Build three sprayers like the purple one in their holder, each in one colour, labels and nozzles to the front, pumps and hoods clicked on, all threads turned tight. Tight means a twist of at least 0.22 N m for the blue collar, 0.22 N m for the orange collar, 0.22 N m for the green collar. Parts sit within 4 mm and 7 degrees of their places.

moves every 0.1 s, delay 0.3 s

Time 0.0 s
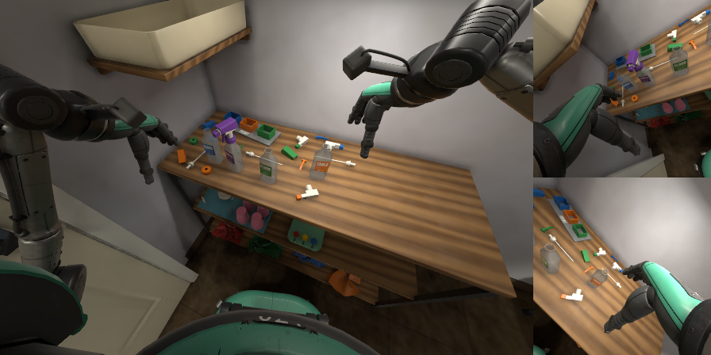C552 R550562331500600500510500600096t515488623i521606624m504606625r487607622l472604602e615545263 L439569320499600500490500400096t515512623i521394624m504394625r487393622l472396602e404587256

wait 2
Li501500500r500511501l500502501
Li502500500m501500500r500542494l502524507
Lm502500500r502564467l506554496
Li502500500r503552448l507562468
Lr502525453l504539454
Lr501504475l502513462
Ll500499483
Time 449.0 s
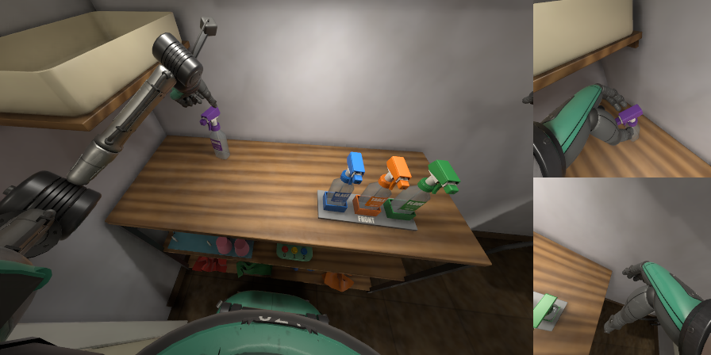C552 R635547328500600500527500596096t515488623i521606624m504606625r487607622l472604602e628529225 L450567379522587543586503449042t515482624i524425626m506425625r490460566l479461559e410564289

hold
hold
hold
hold
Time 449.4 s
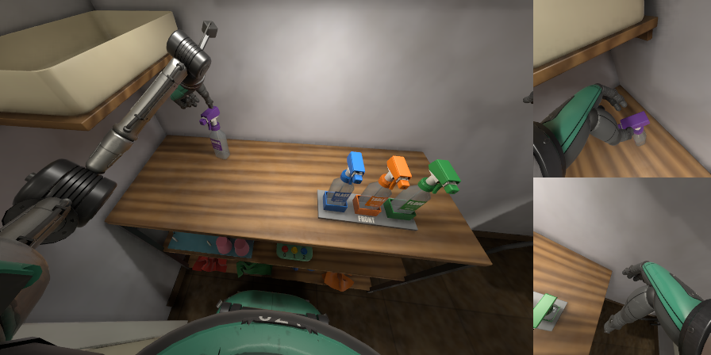C552 R635547328500600500527500596096t515488623i521606624m504606625r487607622l472604602e628529225 L447570383517590539592500461042t515482624i524425626m506425625r490460566l479461559e414562292

L502506503
L503514506
L504519508
L504519508
L505518508
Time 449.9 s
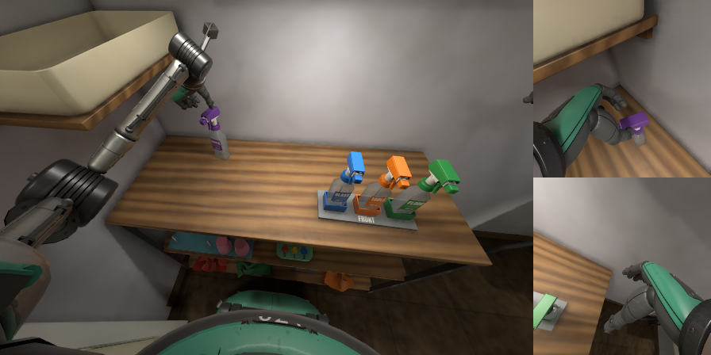C552 R635547328500600500527500596096t515488623i521606624m504606625r487607622l472604602e628529225 L447572384517590540592500461042t515482624i524425626m506425625r490460566l479461559e415563292

L503516507500500501500
L502510504
hold
hold
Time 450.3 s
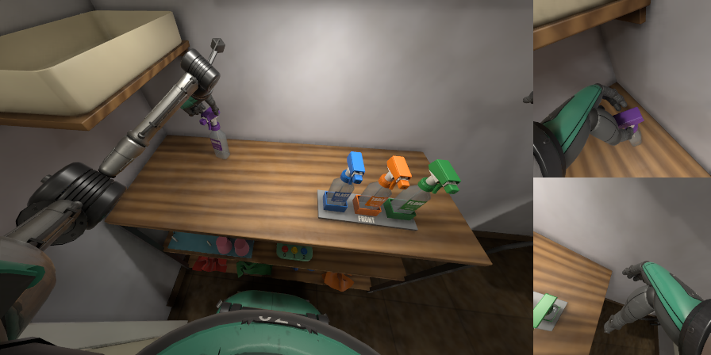C552 R635547328500600500527500596096t515488623i521606624m504606625r487607622l472604602e628529225 L449580388516591539592501461042t515482624i524425626m506425625r490460566l479461559e418565292

Lt500497500i500504500m500503500
Lt500495500i500506500m500505500
Lt500495500i500506500m500505500
Lt500495500i500507500m500505500
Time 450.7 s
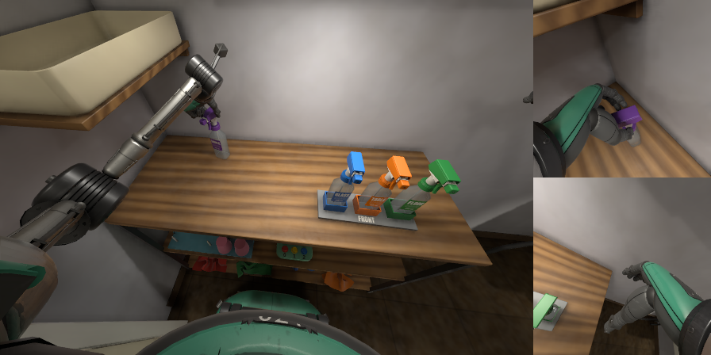C552 R635547328500600500527500596096t515488623i521606624m504606625r487607622l472604602e628529225 L449581388516591539592501461041t515481624i524425626m506425625r490460566l479461559e418565292

Lt500496500i500507500m500505500
Lt500496500i500507500m500505500
Lt500496500i500507500m500505500
Lt500501500i500502499m500505500
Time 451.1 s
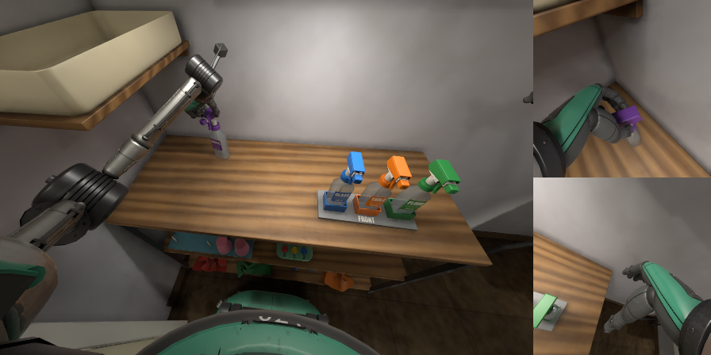C552 R635547328500600500527500596096t515488623i521606624m504606625r487607622l472604602e628529225 L449581388516591539592501461028t515476624i524434626m506432625r490460566l479461559e418565292

Lt500501500m500505500
Lt501494499i499505499m500502499
Lt501483496i499509498m500504498r500500498l500500498
Lt502475493i498513497m499507496r500500497
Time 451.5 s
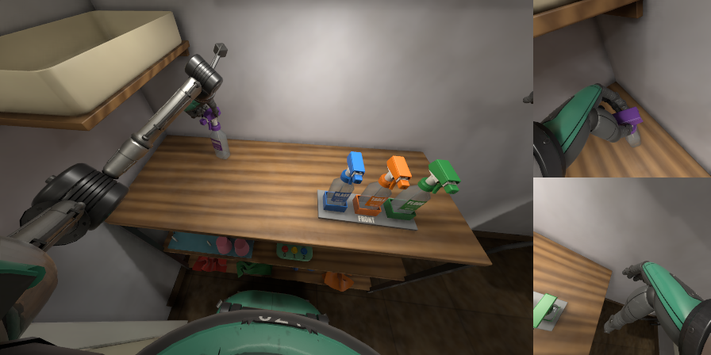C552 R635547328500600500527500596096t515488623i521606624m504606625r487607622l472604602e628529225 L449581388516591539592501461024t515477625i524437625m506437626r490460566l479461559e418565292

Lt502474492i498514495m499510495l501500497
Lr500500497
Li497514495r500500497l501500498
Lm500510496l500500498
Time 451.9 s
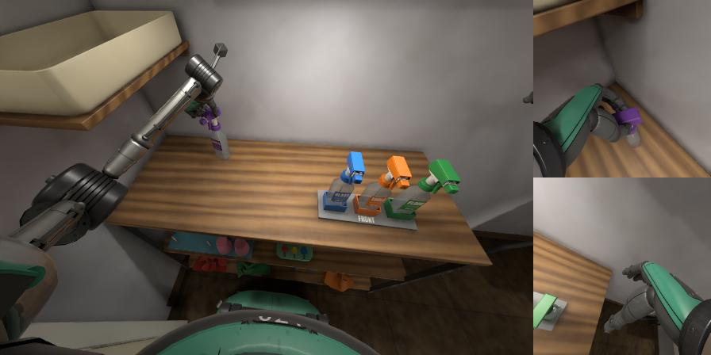C552 R635547328500600500527500596096t515488623i521606624m504606625r487607622l472604602e628529225 L449581388516591539592501461021t514474624i524439626m506437625r490460563l479461557e418565292

Lt504476492r500500497l500500498
L500498500
L500487500i498514495r499500497l500499498
L501476499
L504476491503502501500e493494500
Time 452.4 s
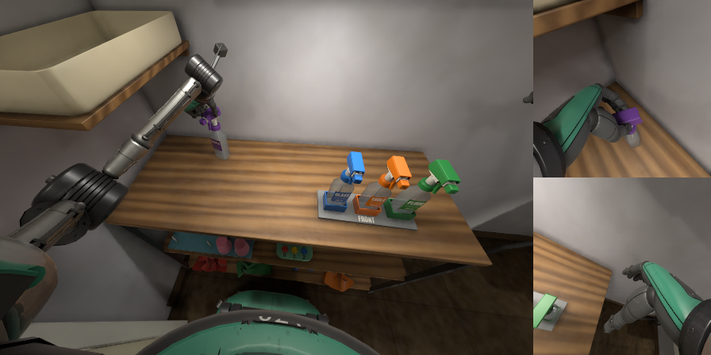C552 R635547328500600500527500596096t515488623i521606624m504606625r487607622l472604602e628529225 L449581388516590539592501461020t514474624i523439626m506437625r491460560l479461554e418565292

L509485481506505503500r500499499l500499498
L516494464511511505500
L524500449514516507500
L529502439516519508500i498515495r500499499l500499499e465513466
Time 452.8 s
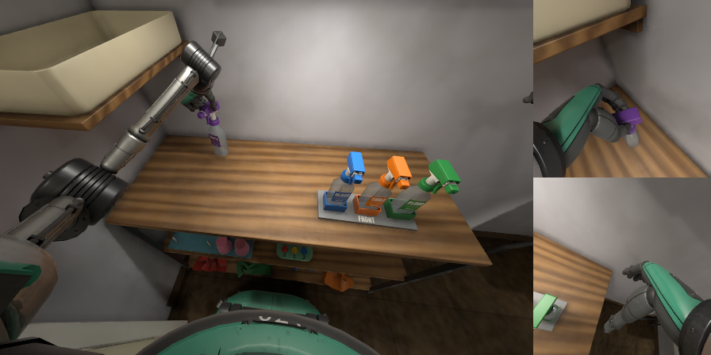C552 R635547328500600500527500596096t515488623i521606624m504606625r487607622l472604602e628529225 L450573386516590542591503459020t514473624i524439626m507437625r490460558l479460553e416564292

L530499439516519508500e469507470
L522496450512514506500e477502478
L510493462506506504500r500498499e486500486
L490488468499495499500e491497492
